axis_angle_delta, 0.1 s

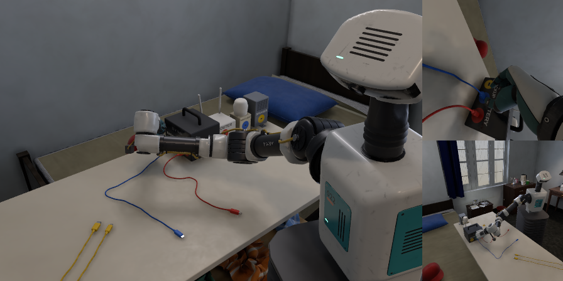R 326 -740 73, -60 -24 -76, 38 -92 0, 16, tips 15 25 124, 15 68 126, 6 44 74, -10 40 66, -22 39 60. Base. Camera 448 442 767, -21 -84 -51, -97 25 -1

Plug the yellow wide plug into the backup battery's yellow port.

position: 1.3 1.6 -0.1; rotation: -0.11 -0.12 0.99 2.5; gripper: 1.6; thumb: 0.0 -0.1 0.0; index: 0.0 0.1 0.0; middle: 0.0 0.0 0.0; ring: 0.0 0.0 0.0; little: 0.0 0.0 0.0
